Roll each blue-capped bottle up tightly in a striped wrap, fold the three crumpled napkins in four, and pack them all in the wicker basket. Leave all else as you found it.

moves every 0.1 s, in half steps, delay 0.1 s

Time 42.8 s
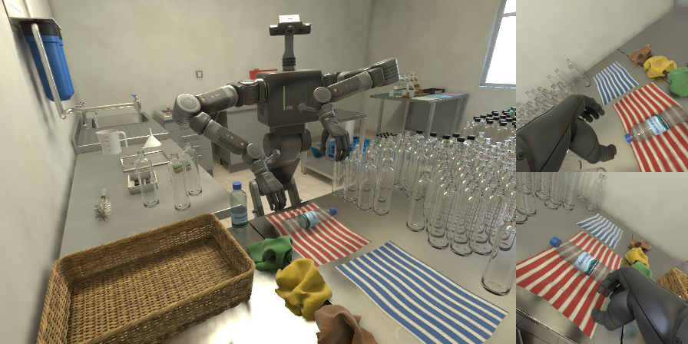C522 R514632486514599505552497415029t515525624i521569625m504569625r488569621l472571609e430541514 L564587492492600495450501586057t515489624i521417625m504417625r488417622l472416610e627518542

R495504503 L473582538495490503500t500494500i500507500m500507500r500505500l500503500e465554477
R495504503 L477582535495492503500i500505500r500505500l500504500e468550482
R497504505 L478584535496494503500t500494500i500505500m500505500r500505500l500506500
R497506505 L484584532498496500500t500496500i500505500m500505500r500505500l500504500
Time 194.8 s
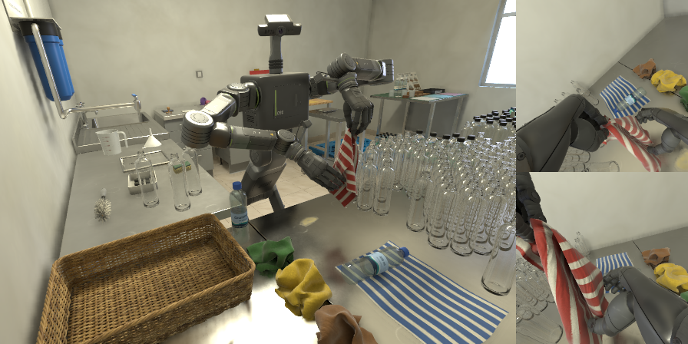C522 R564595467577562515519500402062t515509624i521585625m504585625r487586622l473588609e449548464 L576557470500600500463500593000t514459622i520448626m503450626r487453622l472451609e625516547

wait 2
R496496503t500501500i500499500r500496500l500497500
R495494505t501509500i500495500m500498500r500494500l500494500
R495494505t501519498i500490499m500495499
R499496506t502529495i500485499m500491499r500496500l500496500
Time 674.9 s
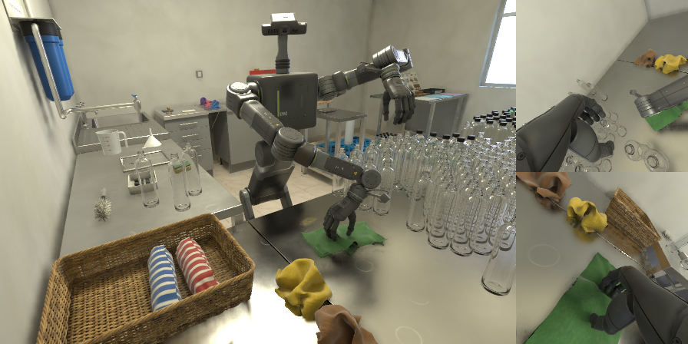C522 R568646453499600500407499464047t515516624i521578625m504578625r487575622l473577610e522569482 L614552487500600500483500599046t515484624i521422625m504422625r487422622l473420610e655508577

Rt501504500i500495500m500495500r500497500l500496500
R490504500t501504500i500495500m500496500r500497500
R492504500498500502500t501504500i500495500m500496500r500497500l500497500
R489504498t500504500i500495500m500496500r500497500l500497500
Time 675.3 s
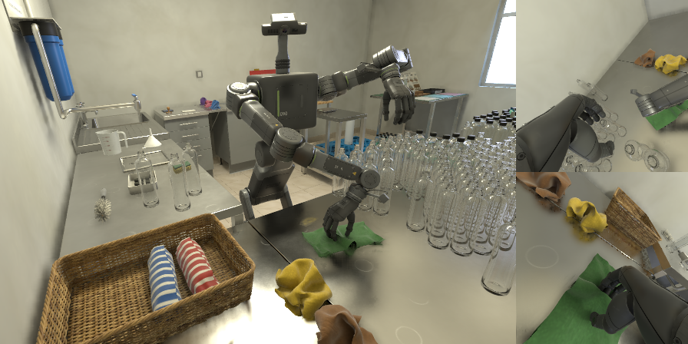C522 R567646452500600500407499464039t515518624i521572625m504572625r487571622l473573610e521569481 L615552487500600500483500599046t515484624i521422625m504422625r487422622l473420610e655508577

R490504500499500504500t500504500i500496500m500496500r500497500l500496500
R490504500499500504500t500504500i500496500m500496500r500497500l500496500
R492504500499500504500t501504500
R492504500499500504500t500504500
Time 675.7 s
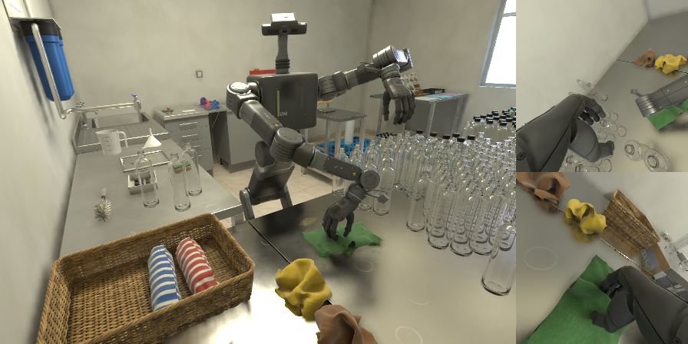C522 R566646452498600499407498464031t514521624i521567625m504567625r487567622l473569610e521570481 L615552487500600500483500599046t515484624i521422625m504422625r487422622l473420610e655508577

Rt501505500
hold
Rt500504500
Rt501506499i500496499m500498500r500494500l500495500
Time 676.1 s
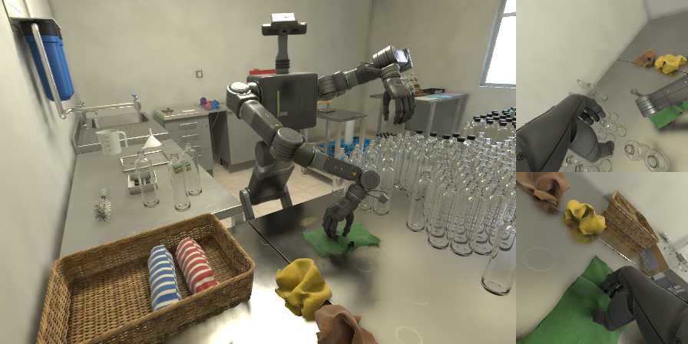C522 R566646452497600499407497463026t515525624i521566625m504566625r487567622l473568610e521570482 L615552487500600500483500599046t515484624i521422625m504422625r487422622l473420610e655508577

Rt501514497i500491498m500496499r500493500l500494500
Rt502520494i499488497m500494498
Rt501513497i500492498r500497500l500497500
Rt500502500i500498500m500498500r500497500l500497500
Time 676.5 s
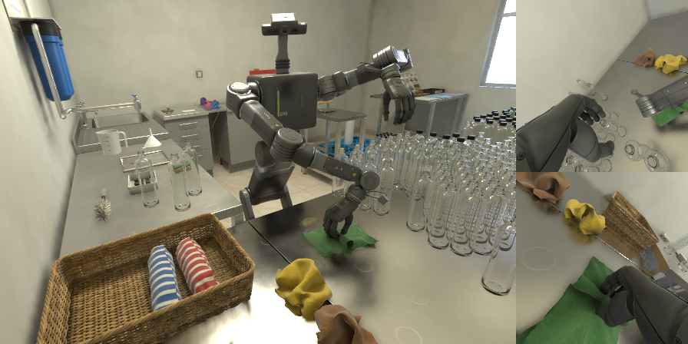C522 R565647452496600499407496464003t516541620i520556623m504561623r487560622l473562610e521570482 L615552487500600500483500599046t515484624i521422625m504422625r487422622l473420610e655508577

Rt500496502i500500501m500499501r500497500l500496500
Rt500495502r500497500
Rr500497500l500497500
Rt499496502
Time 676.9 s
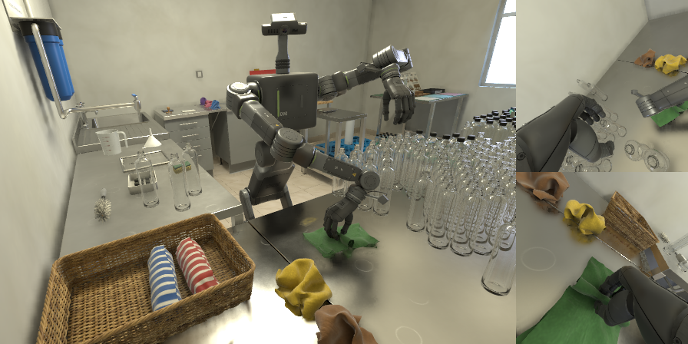C522 R565647452496600498407496464005t516538622i521556624m504560624r487557622l473558610e521570482 L614552487500600500483500599046t515484624i521422625m504422625r487422622l473420610e655508577

Rt499495502i500503501m500501501r500501500l499501500
R496500501500502500500t499495502i500504501r500505500l500505500
R494500499t499494502i500505501m500502501r500507500l500506500
R494502499500504502500t500496501i500501500m500501500r500502500l500502500
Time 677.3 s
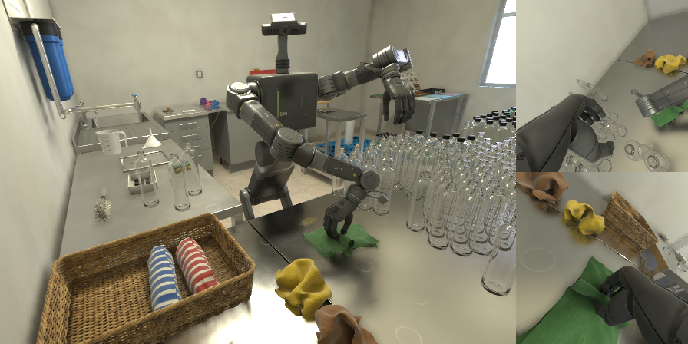C522 R565646452496600498407496464008t515537623i521559625m504560625r487559622l473560610e521570482 L615552487500600500483500599046t515484624i521422625m504422625r487422622l473420610e655508577

R494502499t500501500i500498500m500499500r500495500l500496500
R494502501t501507498i500494499m500497499
R492502500500502500500t502515495i500491497m500495498
R492500500t503521491i500488495m500494497l500498500
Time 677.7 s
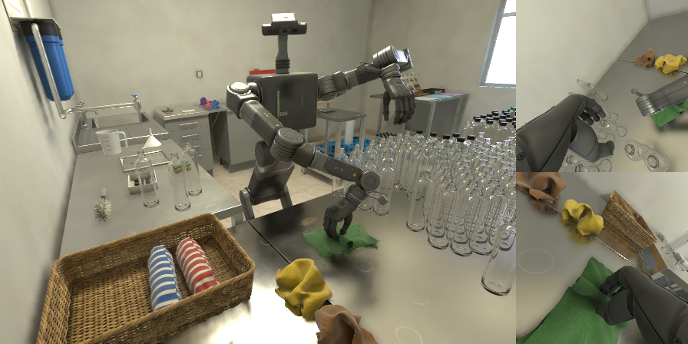C522 R564647451495600499406495466003t516540622i521556625m504559625r487556622l473558610e522570482 L615552487500600500483500599046t515484624i521422625m504422625r487422622l473420610e655508577

R492498500500504500500t503522490i499488495m500494498
R492498500
Rt503522490i499487495m501494498r500499500
R494498499500502500500i500485494m501493497r500498500l500498500
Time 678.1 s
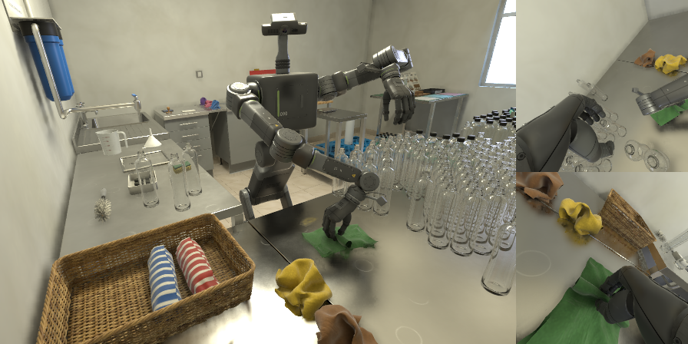C522 R563647451495600499406495468000t515542622i520557624m504558624r487555622l473557610e521570482 L615552487500600500483500599046t515484624i521422625m504422625r487422622l473420610e655508577

Rt503522489
Rt503523489m500492497r500498500
hold
Ri499484494
Rl500499500
Rm500491497r500499499
R498492500i498484493
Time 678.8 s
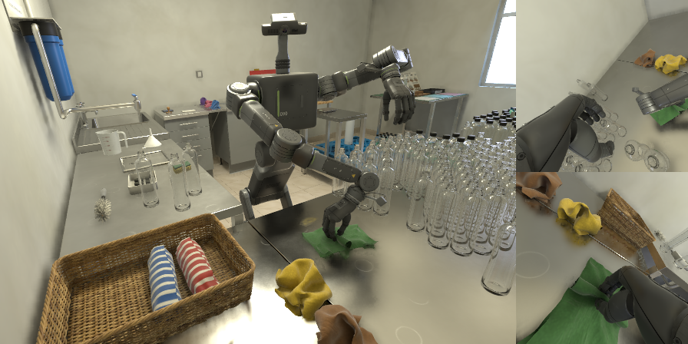C522 R563646451495600499405495468000t516542622i522557625m504558625r487553622l473555610e521570481 L615552487500600500483500599046t515484624i521422625m504422625r487422622l473420610e655508577

R498484500t503524488r500499500
R496472501500498498500i499483493r500499500l500499500
R496466501500496498500m501492496
R496458501500496498500
